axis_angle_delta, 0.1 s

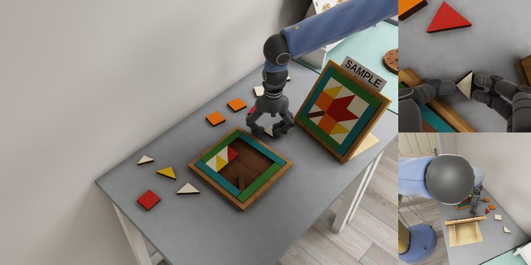R 749 -312 11, 0 0 -100, -69 -73 0, 31, tips 0 -28 159, 15 26 160, -15 26 160. Base. Camera 203 460 1045, 52 -43 -74, -68 -73 -6

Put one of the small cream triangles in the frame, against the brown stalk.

position: 0.0 0.0 0.1; rotation: 0.22 -0.97 0.12 0.1; gripper: 2.9; thumb: 0.0 0.3 0.0; index: 0.0 -0.2 0.0; middle: 0.0 -0.2 0.0
base: 0.0 0.0 0.0
